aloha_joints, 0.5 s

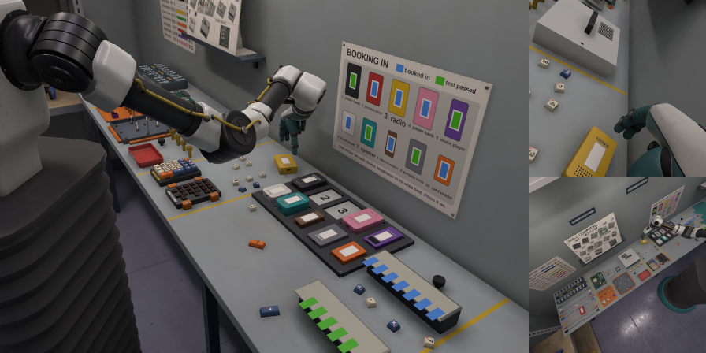R joints 34 39 66 56 -75 -40, 548 -486 93, 0 0 -100, 91 41 0, 82, tips 15 -2 124, 23 95 126, 6 95 125, -10 40 66, -22 39 59. Torso joints 376. Base. Camera -613 -610 634, 86 15 -49, 17 -98 1
[0.598, 0.679, 1.158, 0.976, -1.309, -0.692, 0.85, 0.015, -0.002, 0.124, 0.023, 0.095, 0.126, 0.006, 0.095, 0.125, -0.010, 0.040, 0.066, -0.022, 0.039, 0.059, 0.376, 0.000, 0.000, 0.000]

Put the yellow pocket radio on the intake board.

[0.624, 0.623, 1.155, 0.883, -1.286, -0.620, 0.85, 0.015, -0.002, 0.124, 0.023, 0.095, 0.126, 0.006, 0.095, 0.125, -0.010, 0.040, 0.066, -0.021, 0.039, 0.059, 0.376, 0.000, 0.000, 0.000]
